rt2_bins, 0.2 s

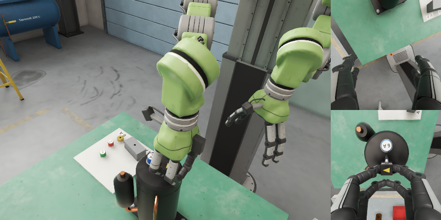R 576 98 248, 1 -1 -100, -100 -3 -1, 18, tips 19 -15 145, 18 19 145, -18 5 140, -18 -5 140. L 342 180 236, 7 -9 -99, -41 -91 5, 126, tips 18 74 147, 18 -74 147, -18 -74 147, -18 74 147. Base. Camera 835 269 659, -62 -49 -61, -65 76 5

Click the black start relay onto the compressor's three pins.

0 129 128 134 128 128 128 247 128 128 128 128 128 128 128 128 128 128 128 128 129 128 128 128 128 128 0 128 128 128 128 128 128 128 128 128 128 128 128 128 128 128
